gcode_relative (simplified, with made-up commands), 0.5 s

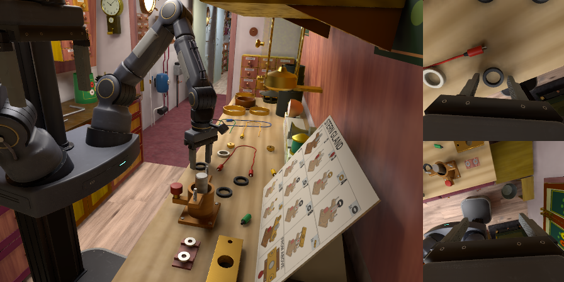R 371 -314 350, 0 0 -100, 0 -100 0, 110. L 421 163 20, 0 0 -100, -38 -92 0, 60. Base. Camera 750 -629 453, -32 87 -38, 93 36 4

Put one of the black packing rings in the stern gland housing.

T2 G91 G1 X-0.3 Y0.7 Z-3.0 A0.0 B0.1 C0.0 S45.4
